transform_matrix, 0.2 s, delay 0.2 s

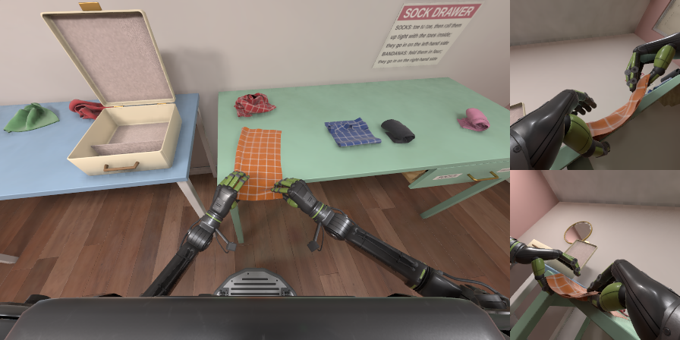R 408 -73 207, 56 68 -47, 30 36 88, 0, tips 14 38 125, 22 50 126, 4 49 126, -13 46 122, -27 49 109. L 435 42 187, 78 -49 -38, -31 21 -93, 71, tips 15 -4 124, 21 -90 125, 4 -90 125, -13 -90 122, -27 -91 109. Base. Head 0 52. Camera 95 -1 720, 62 0 -79, 0 -100 0
right matrix: -0.771 0.302 0.561 0.408 0.637 0.358 0.682 -0.073 0.005 0.883 -0.469 0.207; gripper: 0.000; thumb: 0.014 0.038 0.125; index: 0.022 0.050 0.126; middle: 0.004 0.049 0.126; ring: -0.013 0.046 0.122; little: -0.027 0.049 0.109
left matrix: -0.535 -0.313 0.785 0.435 -0.845 0.214 -0.491 0.042 -0.014 -0.925 -0.379 0.187; gripper: 0.071; thumb: 0.015 -0.004 0.124; index: 0.021 -0.090 0.125; middle: 0.004 -0.090 0.125; ring: -0.013 -0.090 0.122; little: -0.027 -0.091 0.109
base: 0.000 0.000 0.000
head: 0.000 0.907

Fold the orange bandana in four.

right matrix: -0.771 0.302 0.561 0.408 0.637 0.359 0.682 -0.073 0.005 0.883 -0.469 0.207; thumb: 0.020 0.075 0.106; index: 0.019 0.030 0.115; middle: 0.005 0.038 0.120; ring: -0.013 0.047 0.122
left matrix: -0.575 -0.330 0.748 0.429 -0.818 0.245 -0.521 0.046 -0.012 -0.912 -0.411 0.193; gripper: 0.059; thumb: 0.015 -0.012 0.124; index: 0.021 -0.082 0.125; middle: 0.004 -0.084 0.125; ring: -0.013 -0.084 0.122; little: -0.027 -0.085 0.109
